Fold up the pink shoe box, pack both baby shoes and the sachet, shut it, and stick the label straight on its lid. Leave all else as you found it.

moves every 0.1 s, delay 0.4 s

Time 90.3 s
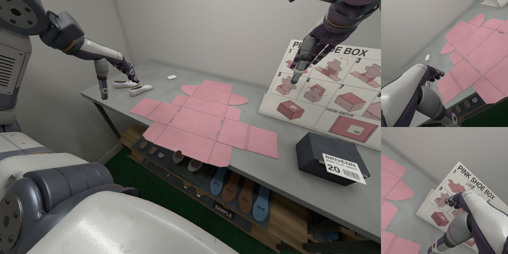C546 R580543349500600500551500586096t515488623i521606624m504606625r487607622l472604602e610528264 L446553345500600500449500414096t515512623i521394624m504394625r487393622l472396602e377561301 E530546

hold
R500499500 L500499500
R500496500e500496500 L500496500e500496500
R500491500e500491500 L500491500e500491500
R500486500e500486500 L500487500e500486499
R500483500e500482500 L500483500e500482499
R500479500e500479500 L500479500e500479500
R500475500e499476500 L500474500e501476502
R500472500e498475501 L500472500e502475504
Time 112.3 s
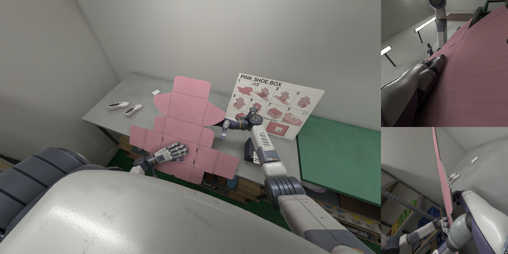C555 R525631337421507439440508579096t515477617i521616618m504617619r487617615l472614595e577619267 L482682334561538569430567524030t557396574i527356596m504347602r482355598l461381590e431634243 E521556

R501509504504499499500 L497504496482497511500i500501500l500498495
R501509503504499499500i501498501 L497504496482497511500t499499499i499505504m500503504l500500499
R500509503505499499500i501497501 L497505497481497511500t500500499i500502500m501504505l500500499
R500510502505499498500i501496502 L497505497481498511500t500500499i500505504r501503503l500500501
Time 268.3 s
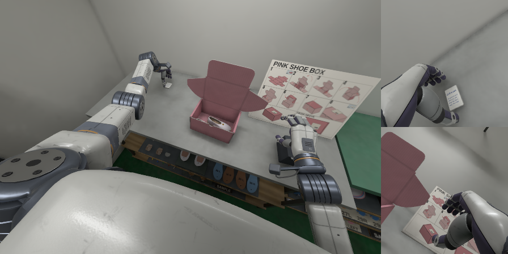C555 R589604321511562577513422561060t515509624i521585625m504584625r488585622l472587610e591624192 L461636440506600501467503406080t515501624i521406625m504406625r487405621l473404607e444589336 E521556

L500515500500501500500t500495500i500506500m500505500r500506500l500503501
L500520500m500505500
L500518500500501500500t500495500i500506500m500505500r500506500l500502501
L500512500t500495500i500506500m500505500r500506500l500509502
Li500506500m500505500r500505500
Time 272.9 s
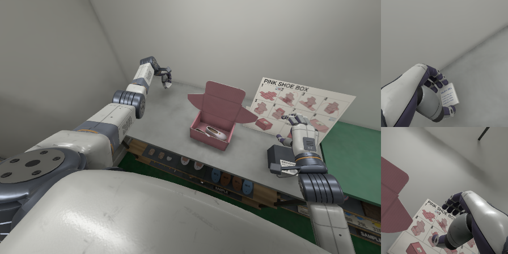C555 R589604321511562577513422561060t515509624i521585625m504584625r488585622l472587610e591624192 L461643440506600501466503406048t514486624i522424626m504422625r488429621l472426610e445588336 E521556

hold
L500498495
L500497484500501500500
L500496470499501500500
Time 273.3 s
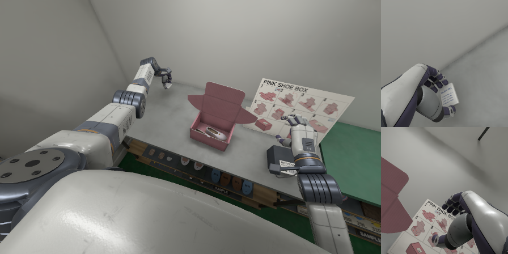C555 R589604320511563577513422561060t515509624i521585625m504584625r488585622l472587610e591624192 L461644440506600501466503406048t514486624i522424626m504422625r488429621l472426610e445588336 E521556

L499494458499502500500
L499492450499502500500
L500490442498502500500
L500489435498502500500
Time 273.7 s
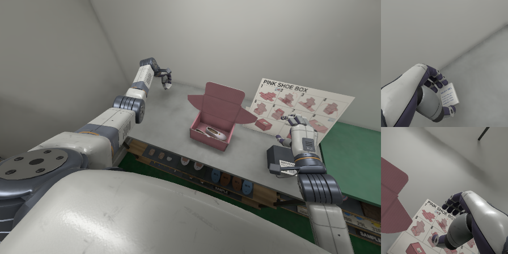C555 R589604320511563577513422561060t515509624i521585625m504584625r488585622l472587610e591624192 L461643434505600501465502406048t514486624i521424626m504422625r488429621l472426610e441597331 E521556

L500489432497502501500
L500490431497503501500
L505490433
L510491434498503500500
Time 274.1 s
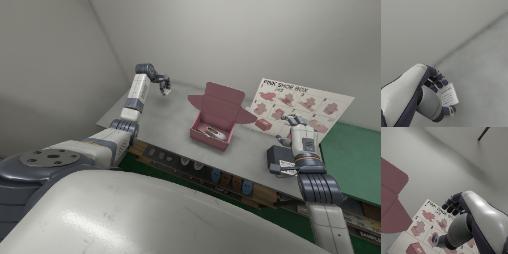C555 R589604321511563577513422561060t515509624i521585625m504584625r488585622l472587610e591624192 L461639413505600499463501407048t514486624i521424626m504422625r488429621l472426610e432614315 E521556

L523493441497502500500
L535495450497502500500
L548498462
L554501472
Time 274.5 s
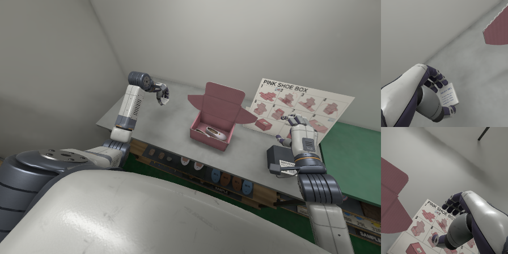C555 R589604321511562577513422561060t515509624i521585625m504584625r488585622l472587610e591624192 L462636390504600498461499408048t514486624i521424626m504422625r488429621l472426610e425622302 E521556

L557502477499501500500
L559502479499502500500
L558502480
L559502480499501500500
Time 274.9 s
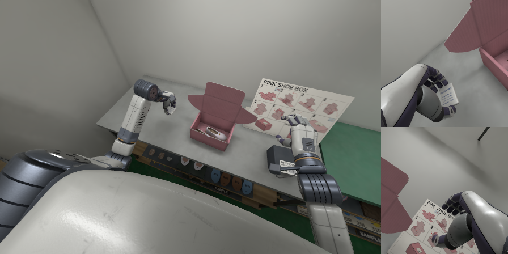C555 R589604321511563577513422561060t515509624i521585625m504584625r488585622l472587610e591624193 L478634371504600495459497409048t514486624i521424626m504422625r488429621l472426610e429628292 E521556

L559502479499501500500e523498510
L559502479e515493517
L556502480e511489523
L555502480499501500500e514487525
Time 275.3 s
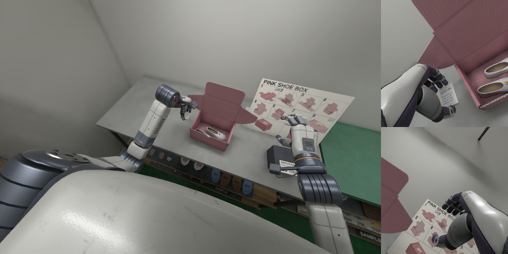C555 R589604321511563577513422561060t515509624i521585625m504584625r488585622l472587610e591624192 L498635363503600494458496410048t514486624i521424626m504422625r488429621l472426610e439630292 E521556

L546502484e512487524
L534502488t502491499m501504499e509489520
L519501493e505493512
hold
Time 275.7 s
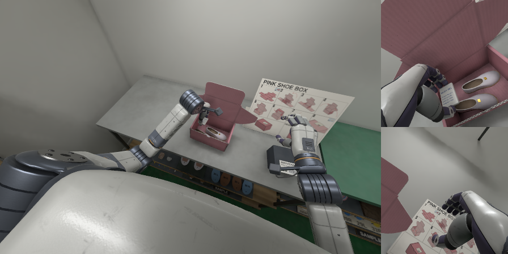C555 R589604321511563577513422561060t515509624i521585625m504584625r488585622l472587610e591624192 L521636355503600494457495410048t514486624i521424626m504422625r488429621l472426610e447628297 E521556

hold
hold
hold
L500510501
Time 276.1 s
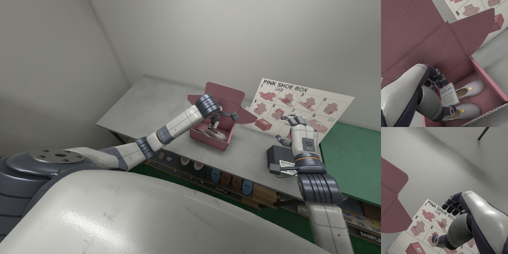C555 R589604321511563577513422561060t515509624i521585625m504584625r488585622l472587610e591624192 L532636351502600493456495410048t516486624i521424626m504423625r488429621l472426610e451624306 E521556

L500521501499500500500
L500531501
L500533502499500501500
L500533502498500501500t499491499
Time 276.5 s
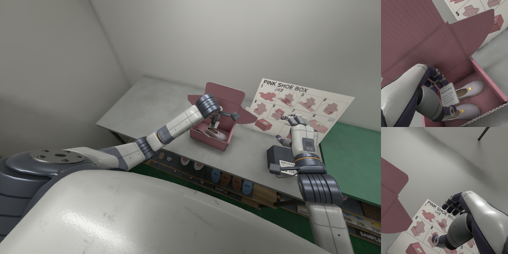C555 R589604321511562577513422561060t515509624i521585625m504584625r488585622l472587610e591624192 L532636351503600493456495410048t516486624i521424626m504423625r488429621l472426610e451624306 E521556

L501529502
L501523500
L501518500
L500514500500500500500
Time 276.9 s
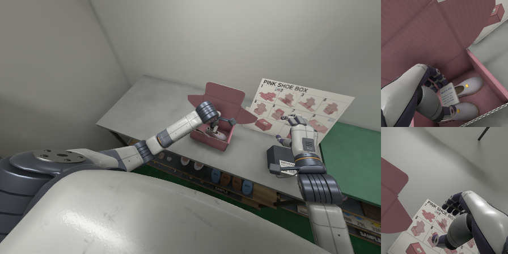C555 R589604321511563577513422561060t515509624i521585625m504584625r488585622l472587610e591624192 L532649352502600491456492410048t516486624i521424626m504423625r488429621l472426610e449626302 E521556

L500513500
hold
L500503500
hold
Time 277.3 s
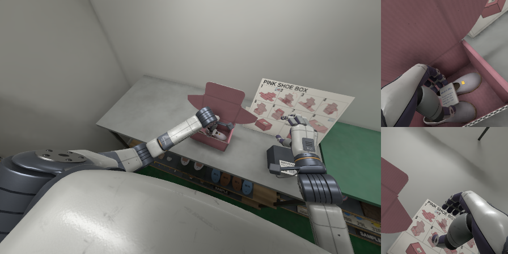C555 R589604321511563577513422561060t515509624i521585625m504584625r488585622l472587610e591624192 L533657352502599490456492410048t515486624i521424626m504423625r488429621l472426610e448627300 E521556

L500500500
hold
Lt500495500i500503500m500502500
Lt500499500i500501500m500501500
Lt500502500i500498500m500498500r500498500l500498500
Lt500504500i500496500m500496500r500495500l500495500
Lt500507500i500490500m500492500r500487500l500487500
Lt500505500r500487500l500488500
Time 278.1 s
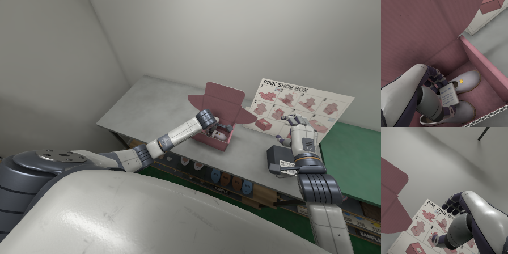C555 R589604321511563577513422561060t515509624i521585625m504584625r488585622l472587610e591624192 L533659352501599490456492410049t515487624i521424626m504422625r488429621l472426610e448627299 E521556

Lt500502500i500495500
hold
hold
Ll500499499
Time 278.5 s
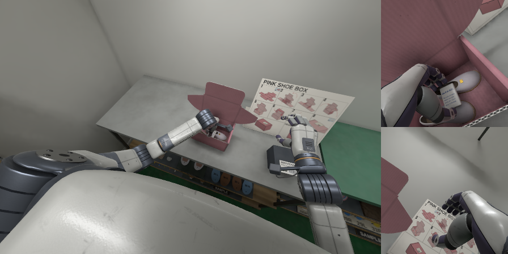C555 R589604321511562577513422561060t515509624i521585625m504584625r488585622l472587610e591624192 L533659352501599490456492410061t515492624i521417626m504417626r488420622l472416610e448627299 E521556

L500495500l500498499
L500487501l500499500
L500477502
L499470502501500501500
L497466499502500501500
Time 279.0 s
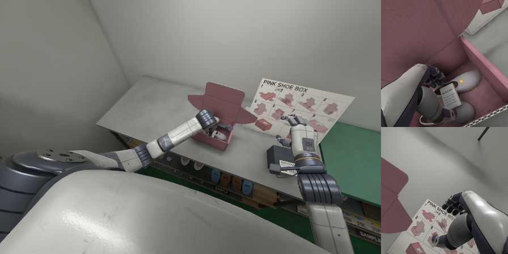C555 R589604321511562577513422561060t515509624i521585625m504584625r488585622l472587610e591624192 L533659352501599490456492410064t515493624i521414626m504414625r488414621l472412609e448627299 E521556

L493463495503500501500
L491465493504500500500l500499500e495495508
L492472494504500500500
L494483496
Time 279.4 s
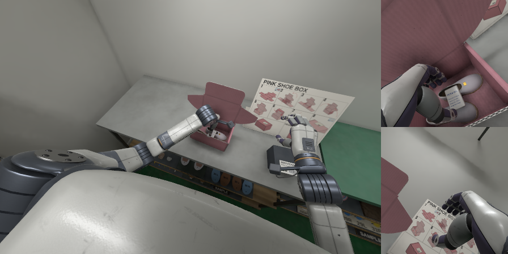C555 R589604321511562577513422561060t515509624i521585625m504584625r488585622l472587610e591624192 L532650353501600491456492410064t515493624i521414626m504414625r488414621l472411609e449626302 E521556

L497493498l500498499
hold
hold
Rt500494500i500506500m500506500r500506500l501503499 L493499502499499498500t500494500i500504500m500506500r500506500l500503500
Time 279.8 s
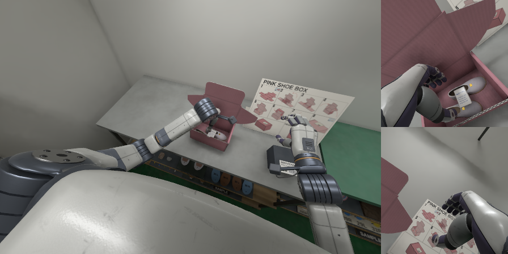C555 R589604321511562577513422561060t515509624i521585625m504584625r488585622l472587610e591624193 L530639351501600496456497410064t515493624i521414626m504414625r488414621l472411609e448625304 E521556

Rt500488500i500512500m500512500r500512500l501508497 L484496505499499496500t500488500i500510500m500512500r500512500l499509500
L472494509498498493500t500488500i500510500l499507499
R498500502 L464492512498498491500t500496500i500504500m500505500r500505500
R494499512500502499500 L457491514497497489500t500497500i500505500m500503500r500502500
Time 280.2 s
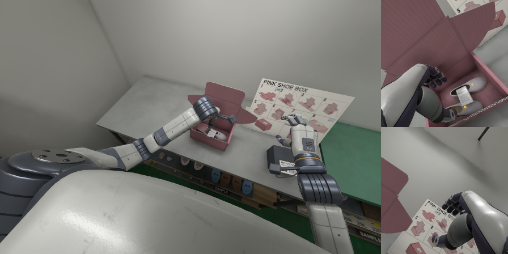C555 R589604321511563577513422561060t515509624i521585625m504584625r488585622l472587610e591624192 L529637350501600496456497410064t515493624i521414626m504414625r488414621l473412610e447624304 E521556

R489499524500505498500 L454490514496497488500t501500500i500503500m500501500l500503500
R481498539500507496500 L452490515496496488500t501494499i500505499m500503499
R476498550500509495500 L451491516496496487500t500498500m500501500
R472496556500510494500e454520572 L450490516496496487500i500500499
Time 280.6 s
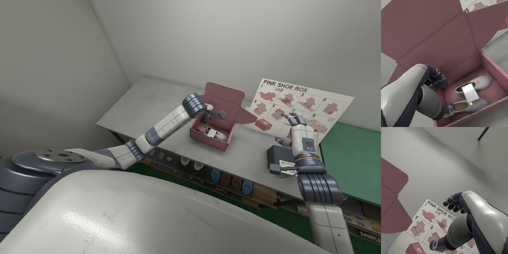C555 R589604321511562577513422561083t515498624i521596625m504596625r488596622l473594607e591624193 L520635353509599494458498409042t515482624i521423626m504425625r488425621l472421609e438625302 E521556

R471496556499510495500e468508568 L452490516496497487500i500499500m500499500
R467496551500509495500e484499561 L454488520496496485500
R464498545501507496500e493494553 L460487526495495482500
R458500536e500492544 L472485534494494479500
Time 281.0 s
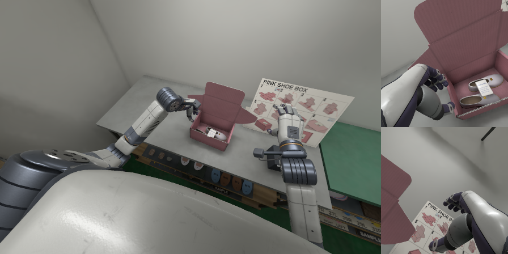C555 R582603336522562576515421560084t515497624i521596625m504596625r488597622l473594607e575635217 L500631359528596489463500407036t515479624i521428625m504427625r488426621l472424609e418623295 E521556

R454501530501501498500e504489539 L485483540493494477500
R453502525502500499500e507487537 L500483543493494477500
R454503523502500499500e507485537 L509484543493494478500
R463505519503500499500e504487531 L513486539494494480500
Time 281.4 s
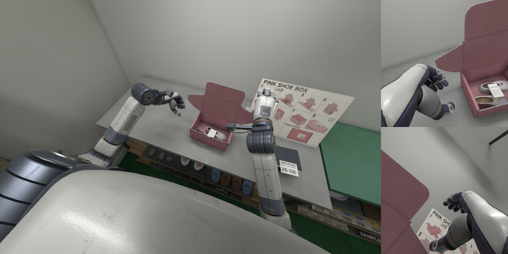C555 R570602355534560572516420558084t515497624i521596625m504596625r488597622l473595607e571634239 L485625368548587486468502405038t515480624i521427625m504427625r488426621l472424609e410620291 E521556

R473506515504500498500e498492520 L513488533495495483500
R483509511506500497500 L510491524496496487500
R489509508508499497500 L507494516498497492500
R495507504506499497500 L503497508499498496500
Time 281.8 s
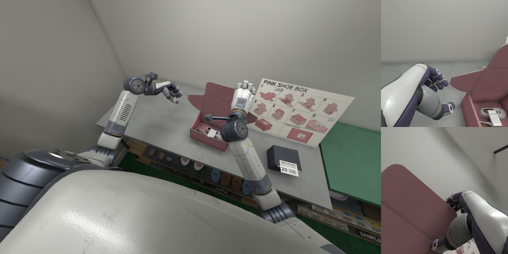C555 R554603364536558573516419556084t515497624i521596625m504596625r488597622l473595607e572630250 L485619382570569483475501403038t515480624i521427625m504427625r488426621l472424609e416621297 E521556

L501499503
hold
hold
L500500500
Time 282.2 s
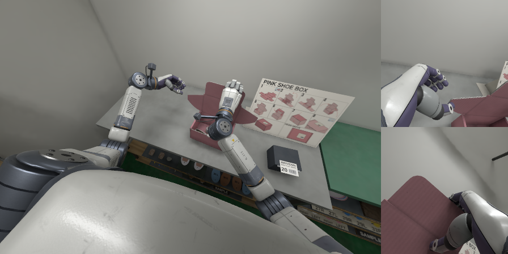C555 R546605369538551577513414550084t515497624i521596625m504596625r488597622l473595607e571628255 L489615392582554484481500402038t515480624i521427625m504427625r488426621l472424609e424621302 E521556

R500501499503500499500i499499500
R499501497508500496500
R498502495513500494500
R497503493517500492500i500499501
R495505491517500492500l500501500
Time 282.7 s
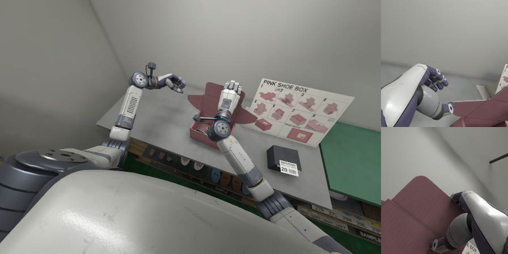C555 R545606370538548579511413548084t515497624i521597625m504596625r488597622l473595607e571628255 L489614393583553484481500402038t515480624i521427625m504427625r488426621l472424609e424621303 E521556

R494508488515500492500t499501500
R493512485510500495500
R492516483505500497500i500495501
R491520482502500499500
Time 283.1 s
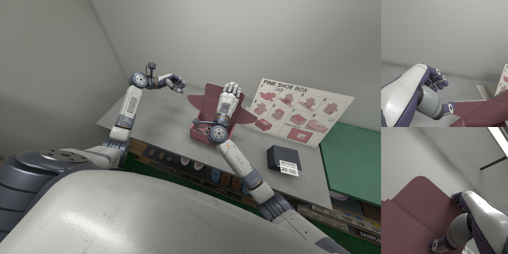C555 R545605368541534585505406535085t515496624i521597625m504596625r488597622l473595607e572629253 L489614393583553484481500402038t515480624i521427625m504427625r488426621l472424609e425621303 E521556

R492525483i501491502l500498501
R494529487i501490502
R495530490i501490502
R495528491498500502500i500492501l499499501
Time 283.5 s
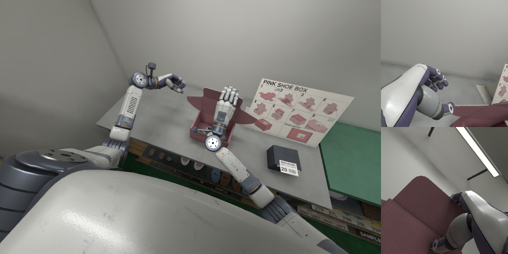C555 R541607362543517589498402520087t515497624i520602624m504596625r488597622l473599605e574630249 L489614393583553484481500402038t515480624i521427625m504427625r488426621l472424609e425621304 E521556

R495528492496501506500
R494526493493502510500
R494523494491502512500i500498501
R494520495489502511500
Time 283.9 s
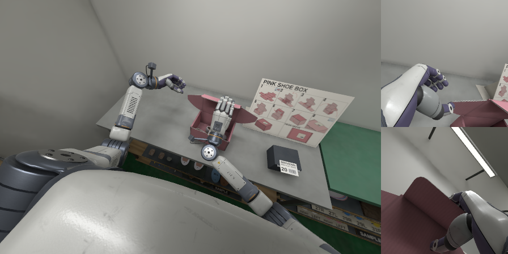C555 R538615356543517589498402519083t515497624i521596625m504596625r488597622l473597606e573631245 L489614393583553484481500402038t515480624i521427625m504427625r488426621l472424609e424621303 E521556

R496518496488501509500l500502499
R498514498489501507500
R499509499
Rm500497500
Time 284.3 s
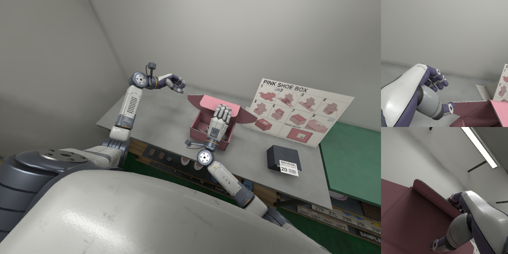C555 R536626353541530586511404527085t515497624i521597625m504598625r488597622l472595607e567634240 L489614393583553484481500402038t515480624i521427625m504427625r488426621l472424609e425621303 E521556

Ri501495500
hold
Rm501496500
Rt500503500i500494500m500495500r500498500l500497501
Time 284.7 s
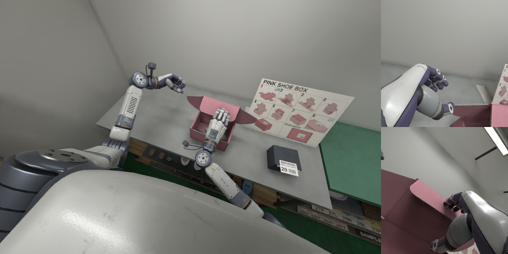C555 R535630351540541582518409537085t515497624i521596626m504599625r488597622l473595607e565635238 L489614393583553484481500402038t515480624i521427625m504427625r488426621l472424609e425621303 E521556

R500493499t500513500i499487500m500487500r500488500l500488502e503499501
R499480497498500501500m500487500l500487502
R502465498496500501500t500512500i500487500m500488500r500489500l500488500
R508456501495500502500t500511500i500501500m500501500r500488500l499496500
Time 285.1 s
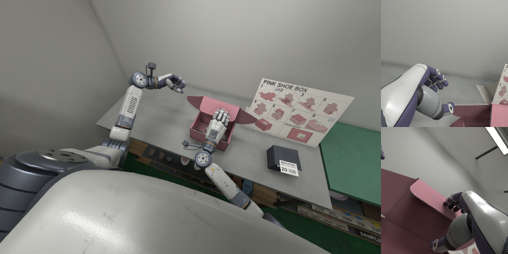C555 R535630351540541582518409537084t515498624i522595625m504598625r488597622l473595607e565635238 L489614393583553484481500402038t515480624i521427625m504427625r488426621l472424609e424621303 E521556

R523460492t500506500i500499500m500500501r500493500
R539473476498500501500t501504500i500496500m500498500e530499477
R552486461499500502500t501504500i500493500m500494500l500499500e545497461
R558490456499499504500t501506499i500492499m500494499r499498500l500498500e551493454
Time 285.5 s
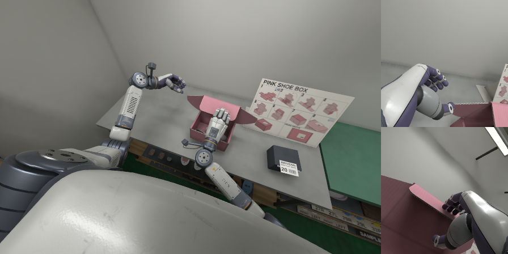C555 R535621350539544581519410540057t515511624i521582625m504584625r488583622l473580609e565635238 L489614393583553484481500402038t515480624i521427625m504427625r488426621l472424609e424621303 E521556

R560492461498497511500t500509498i500493499m500494499r499496500l500496500e552487454
R559493469495495521500t500509498i500493499m500494499e552481458
R554493479493493529500t500509499i500494500m500494500r500498500e552474467
R550494485491492534500t500495502i500500501m500496501e553468473
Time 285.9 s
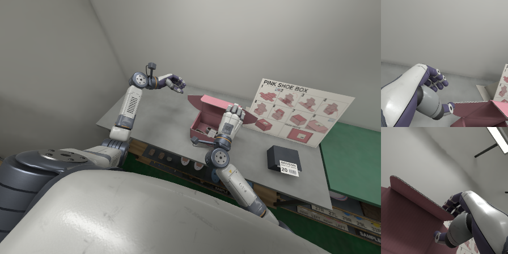C555 R547612343538548579521412543049t515517624i521579625m504583625r488578622l472580609e574634230 L489615393583553484481500402038t515480624i521427625m504427625r488426621l472424609e425621303 E521556

R546495490491491535500m500499501e555461477
R544497493491491536500m500499500e555453477
R536502504491491536500
R529507517490491536500i500501500
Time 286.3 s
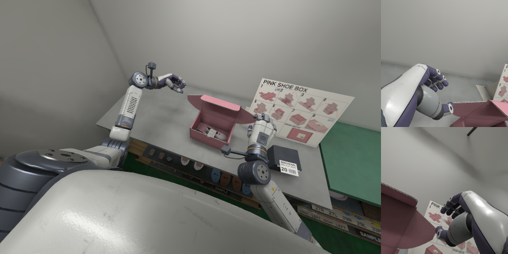C555 R571609329516561578541424551029t516528623i521570625m504575625r487574622l472576609e600624212 L489614393583553484481500402038t515480624i521427625m504427625r488426621l472424609e424621303 E521556

R521512531490491536500
R515514539491491535500
R509514537493493529500
R506511528495495521500
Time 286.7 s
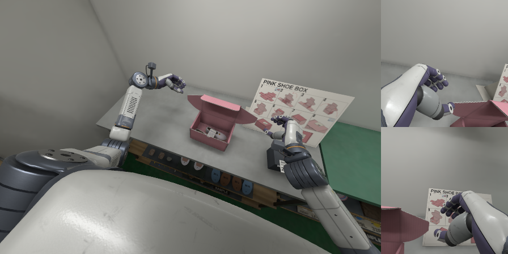C555 R584609327480568571561452563037t515520625i521573625m504573625r487574622l472576609e615611206 L489614393583553484481500402038t515480624i521427625m504427625r488426621l472424609e424621303 E521556

R502507516496497513500
hold
R499501501
hold
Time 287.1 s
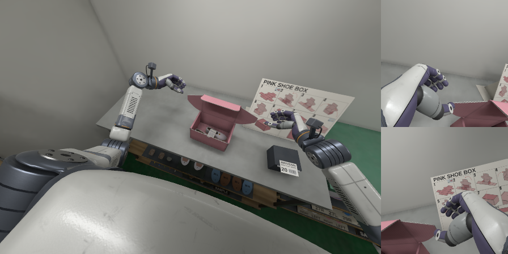C555 R589613340444558559567490574038t515520625i521573625m504573625r487574622l472576609e623602214 L489614393583553484481500402038t515480624i521427625m504427625r488426621l472424609e424621303 E521556

hold
R493505503t500506500i500495500m500496501r500494500l500495500 L507505495t500495500i500504500m500504500r500505500l500505500
R485510506 L513509490501500499500
R479513508t500506500i500495500m500495500r500494500 L519512486t500495500i500504500m500504500r500505500
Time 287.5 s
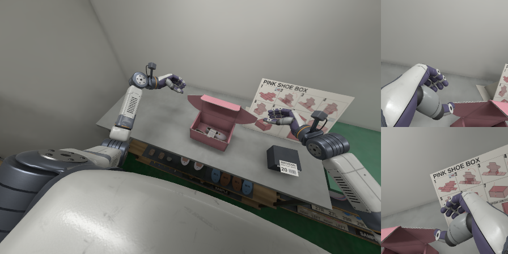C555 R590614344436553555565500576038t515520625i521573625m504573625r487574622l472576609e625601218 L489614393583553484481500402038t515480624i521427625m504427625r488426621l472424609e424621303 E521556

R478512509t500505500i500495500m500494500r500494500l500495500 L520512487t500496500i500504500m500504500r500505500l500505500
R479510509t499505500i500495500m500494500r500494500l500495500 L522510488t500496500i500504500m500504500r500505500l500505500
R479509510t499505500i500495500m500495500r500494500l500495500 L521510490t500496500i500504500m500504500r500505500l500505500
R481508509t500505500i500494500m500494500r500494500l500494500 L519508491t500496500i500504500m500504500r500505500l500506500
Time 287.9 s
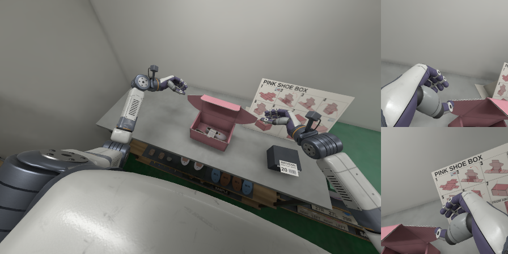C555 R585617346436553555565500576028t516526625i521569625m504569626r487568622l472571609e621605221 L493617390584553485481501402029t515475624i521431625m504430625r488431621l472429609e426623300 E521556

R484507508501500500500t500505500i500495500m500494500r500494500l500494500 L515507492t500496500i500504500m500504500r500505500l500506500
R491504504t500506500i500494500m500494500r500494500l500494500 L509504495t500496500i500504500m500504500r500505500l500506500
R496502502t500506500i500494500m500494500r500494500l500494500 Lt500496500i500504500m500505500r500505500l501501500
Rt500506500i500494500m500494500r500494500l500494500 Lt500495500i500504500m500505500r500505500
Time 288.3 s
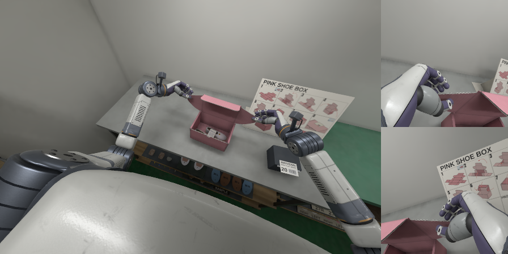C555 R577621349436553555565500576016t515531625i521562626m504562626r487561622l472565609e615612225 L502621386584553484481501402020t515470624i521436625m504435625r488437622l472435609e429626297 E521556

R500500500t500501500i500494500m500494500r500499499l500499500 Lt500495500i500504500m500505500r500505500
Rt500506498i500498499m500499499r501497499l501498499 Lt500495500i500504500m500505500r500501500
Rt501512495i499496497m500499498r501497499l501498499 Lt500495500i500505500m500505500r500499500
Rt502518493i499494496m500498497r501497499l500498500 Lt499500500i500505500m500505500
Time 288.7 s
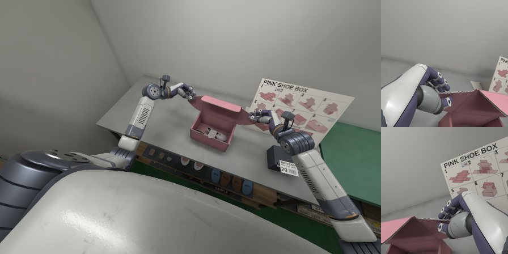C555 R575622351436552556565499576004t515536625i521555626m504555626r487555623l472558610e613614227 L504622385584553485481501402010t515465624i521441625m504441625r487442622l473439610e431627296 E521556

Rt502518493i499493497m500496498r500496498l500499500 Li500505500m499500500
Lt500494498i500501499m500501499r500501499l500501500
Rl501498499 Lt501485495i500503498m500502498r500502499
L500500500t502480493i499506497m500505498
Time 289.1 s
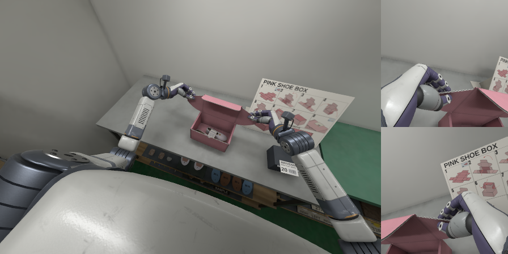C555 R575622350436553556565499576000t515539624i521552624m504554625r488554622l472557609e613614226 L504622385584553484481501402001t516462625i521446626m504445626r487443622l473438609e431627296 E521556

Rl500499500 Lm500506497l500501500
Rr501497499 Li499508497r501502499
Lt502484494l500501500
R499500498499503500500e497504498 L499500498500497500500l500501500
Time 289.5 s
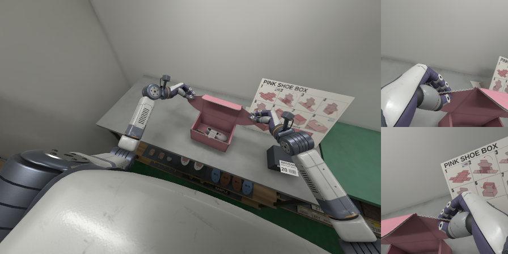C555 R575622350436552556565499576000t515539624i521552625m504553625r487554622l473556609e613614226 L504622384584553484481501402000t515460624i521446625m504445625r487443621l473439609e431627296 E521556

R496500494499509500500e485514495 L498500493500491500500
R492500490499515500500e470526493 L497500488500485500500
R489500488500519500500e459532492 L497500484500481500500
R487500488500521501500t501516494l500499500 L499500483499480500500l500502499
R486500490500521501500 L501500483499479500500e522515464
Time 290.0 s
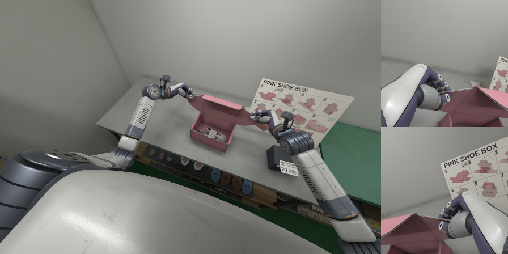C555 R575622350436553556566499575000t515539624i521552625m504553625r487554622l472556609e613614226 L504622384584553485482501402000t515459624i521446625m504445625r488443621l473440609e431627295 E521556

R484500492499521501500 L504500483499479500500e522512466
R482500493499521500500 L506499482499479500500e522510468
R479500494499521500500e447518510 L509499481499480500500e526508468
R476500496500521500500e455512515 L512500480499480500500e531506468
